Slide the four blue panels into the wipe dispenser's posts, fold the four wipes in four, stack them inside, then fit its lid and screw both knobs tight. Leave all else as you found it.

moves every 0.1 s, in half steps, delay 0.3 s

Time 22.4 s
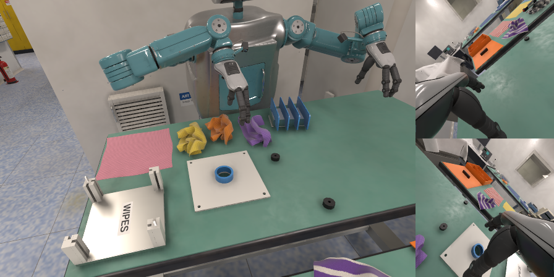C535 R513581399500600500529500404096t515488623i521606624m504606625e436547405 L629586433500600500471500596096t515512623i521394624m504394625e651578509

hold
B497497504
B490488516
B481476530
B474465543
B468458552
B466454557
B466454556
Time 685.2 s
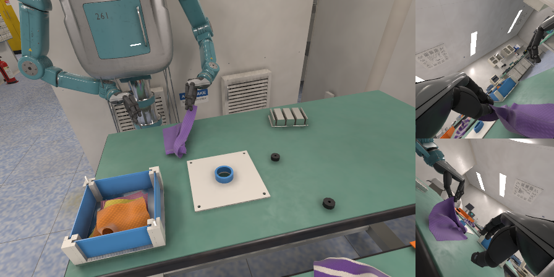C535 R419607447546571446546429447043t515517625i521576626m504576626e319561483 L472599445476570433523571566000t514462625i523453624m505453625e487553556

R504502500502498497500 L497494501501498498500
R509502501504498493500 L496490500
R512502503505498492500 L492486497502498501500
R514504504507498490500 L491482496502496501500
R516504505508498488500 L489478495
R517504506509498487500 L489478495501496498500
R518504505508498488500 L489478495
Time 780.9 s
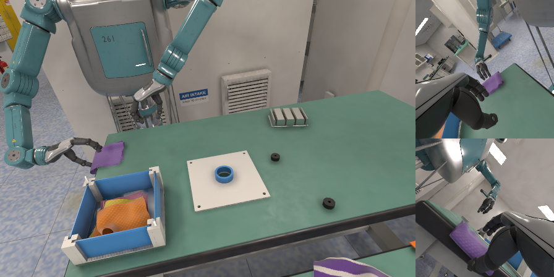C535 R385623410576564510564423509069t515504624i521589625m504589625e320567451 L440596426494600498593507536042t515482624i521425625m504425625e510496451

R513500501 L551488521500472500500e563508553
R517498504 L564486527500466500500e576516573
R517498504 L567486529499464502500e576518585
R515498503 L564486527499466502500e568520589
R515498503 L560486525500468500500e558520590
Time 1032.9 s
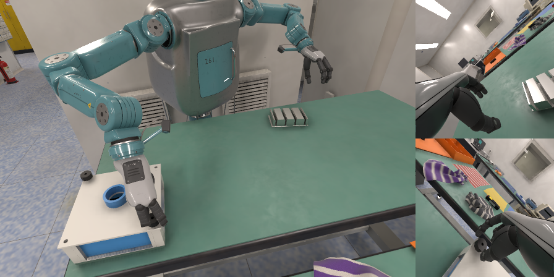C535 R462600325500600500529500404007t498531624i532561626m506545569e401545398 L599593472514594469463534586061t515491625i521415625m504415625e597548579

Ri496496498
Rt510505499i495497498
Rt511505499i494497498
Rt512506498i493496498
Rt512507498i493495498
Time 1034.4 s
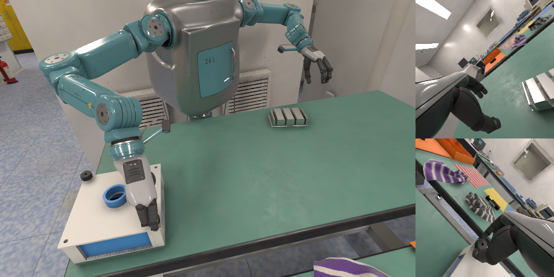C535 R462600325500600500529500404018t516524624i515569625m507545569e401545398 L599593472514594469463534586061t515491625i521415625m504415625e597548580

Rt496509499i503491499
Rt505510500i497491499
Rt508510499i494490498
Rt509507500i496494499
Ri496496498
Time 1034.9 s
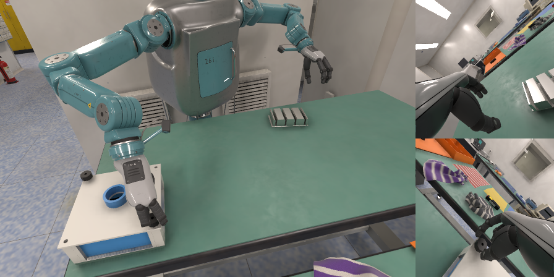C535 R462600325500600500529500404005t499532624i531560625m506545569e401545398 L599593472514594469463534586061t515491625i521415625m504415625e597548579

Rt509505499i495496498
Rt510505499i494497498
Rt511506498i493497498
Rt512507498i493496498
Rt512508498i493495498
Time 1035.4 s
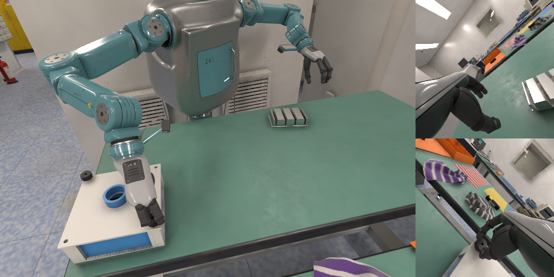C535 R462600325500600500529500404005t502531625i527559625m506545569e401545398 L599593472514594469463534586061t515491625i521415625m504415625e597548579

Rt511509497i495493498
Rt509510497
Rt504500499i498502500
Rt503497500i499505500
Rt501496500i499505500
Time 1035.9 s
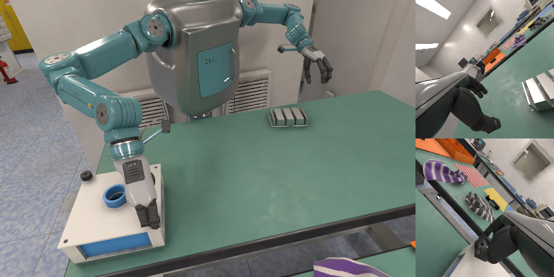C535 R462600324500600500529500404012t514527625i516564625m507545569e401545398 L599593472514594469463534586061t515491625i521415625m504415625e597548579

Rt496497500i504503500
Rt488500500i510499500
Rt483505500i515495500
Rt485508500i514492500
Rt493509499i507492499
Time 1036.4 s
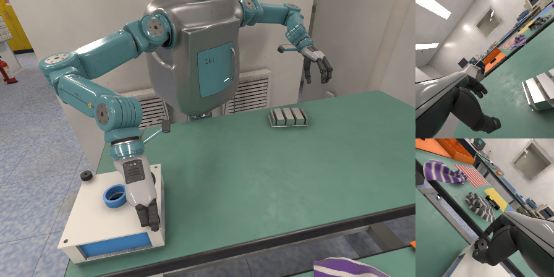C535 R462600325500600500529500404018t514523624i517569626m507545569e401545398 L599593472514594469463534586061t515491625i521415625m504415625e597548580

Rt502510499i499491498
Rt507511499i494490498
Rt509507500
Ri496495499
Rt509505499i496496498
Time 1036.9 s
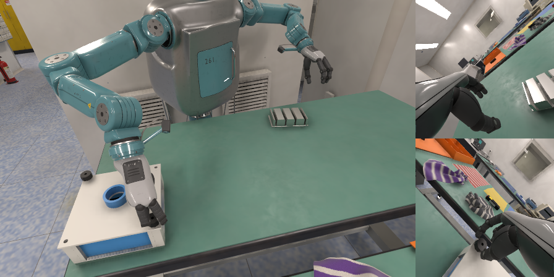C535 R462600325500600500529500404003t499533624i530558624m506545569e401545398 L599593472514594469463534586061t515491625i521415625m504415625e597548579

Rt510505499i495496498
Rt511505499i493497498
Rt512506498i493496497
Rt513507498i493495498
Rt512508498i494493498
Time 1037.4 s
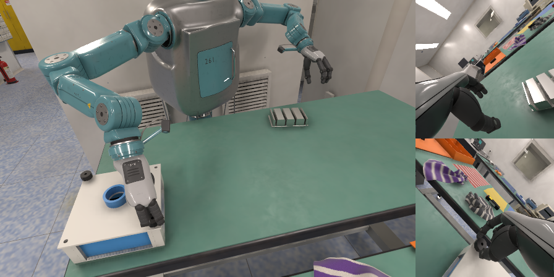C535 R462600325500600500529500404006t503531624i526560625m506545569e401545398 L599593472514594469463534586061t515491625i521415625m504415625e597548579

Rt510509498
Rt505500500i496501500
Rt503498500i498503500
Rt502496500i499505500
Rt498496499i501504499
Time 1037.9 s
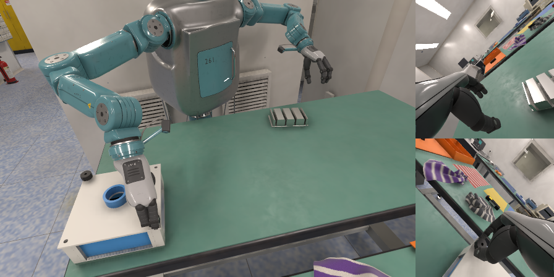C535 R462600325500600500529500404012t515528625i516565626m507545569e401545398 L599593472514594469463534586061t515491625i521415625m504415625e597548579

Rt491499499i508501499
Rt484503500i514496500
Rt483507500i515493500
Rt490509500i510492500
Rt499510499i502491499
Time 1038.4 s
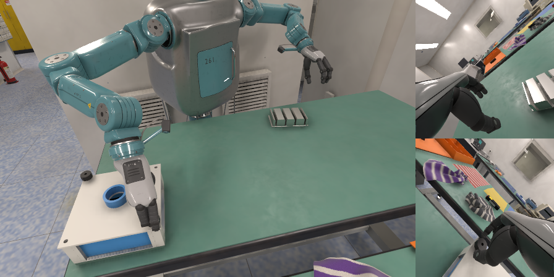C535 R462600325500600500529500404018t511524624i520569625m507545569e401545398 L599593472514594469463534586061t515491625i521415625m504415625e597548579

Rt506510499i496490498
Rt508510499i494490498
Rt508507500i495495499
Rt508506500
Rt510505499i495497498
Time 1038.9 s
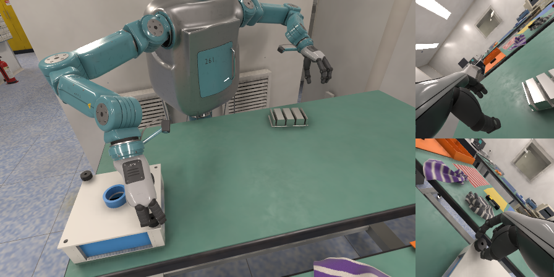C535 R462600325500600500529500404003t500533624i530557624m506545569e401545398 L599593472514594469463534586061t515491625i521415625m504415625e597548579

Rt511506499i494497498
Rt512506498i493497497
Rt512507498i493496498
Rt512508498i494494498
R500500500t510509497i495493498
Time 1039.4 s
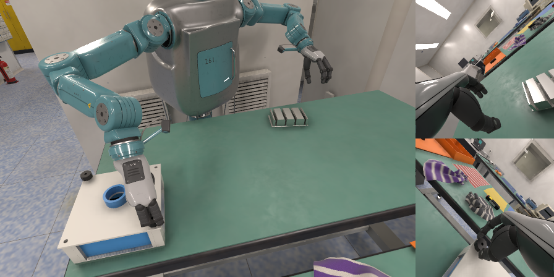C535 R462600325500600500529500404008t504530625i525561625m506545569e401545398 L599593472514594469463534586061t515491625i521415625m504415625e597548579

Rt508510497
Rt504499500i498502500
Rt503496500i499505500
Rt501496500
Rt494497500i505503500
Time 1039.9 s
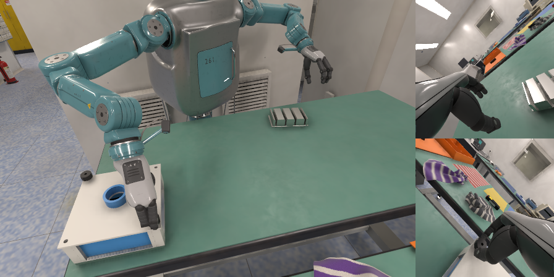C535 R462600324500600500529500404012t515527624i515564625m507545569e401545398 L599593472514594469463534586061t515491625i521415625m504415625e597548579

Rt487501500i512499500
Rt483506500i516494500
Rt487509500i512492500
Rt495509499i505491499
Rt503510499i497491498
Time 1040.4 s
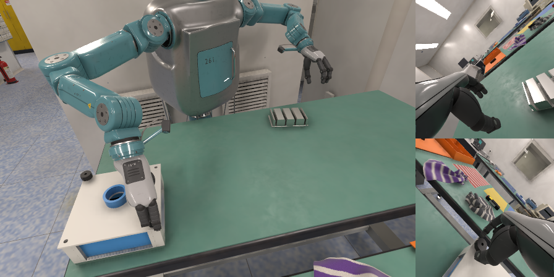C535 R462600325500600500529500404017t508524625i523568626m507545569e401545398 L599593472514594469463534586061t515491625i521415625m504415625e597548579

Rt507510499i494490498
Rt509507500i495493499
Ri496495499
Rt509506499i495496498
Rt510506499i495496498
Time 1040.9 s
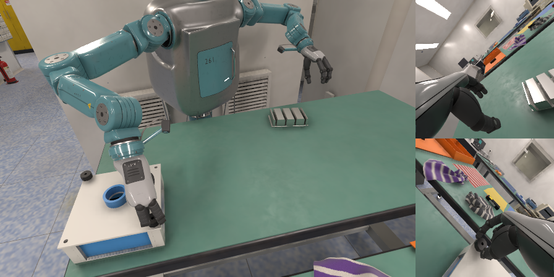C535 R462600325500600500529500404003t500533624i529557625m506545569e401545398 L599593472514594469463534586061t515491625i521415625m504415625e597548579

Rt511506498i494496497
Rt512507498i493496498
Rt512508497i493495497
Rt511509497i494493497
Rt509510497i496492498
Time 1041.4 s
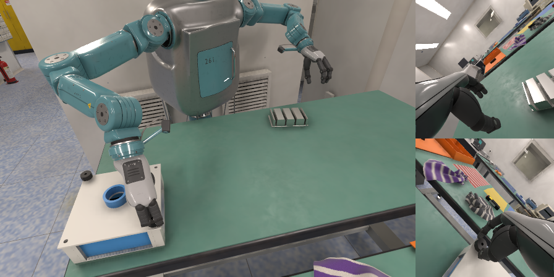C535 R462600325500600500529500404009t505529625i524561625m506545569e401545398 L599593472514594469463534586061t515491625i521415625m504415625e597548579

Rt504500500i497501500
Rt502497500i499504500
Rt500495500i499505500
Rt497496500i503503500
Rt490500500i509500500
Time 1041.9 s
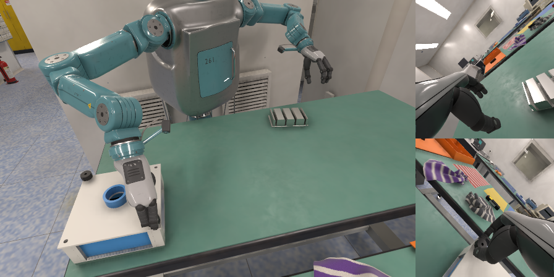C535 R462600325500600500529500404013t516527624i515566626m507545569e401545398 L599593472514594469463534586061t515491625i521415625m504415625e597548579

Rt484505500i515495500
Rt484508500i515493500
Rt491509500i508492500
Rt500510500i500491499
Rt507511499i495490498
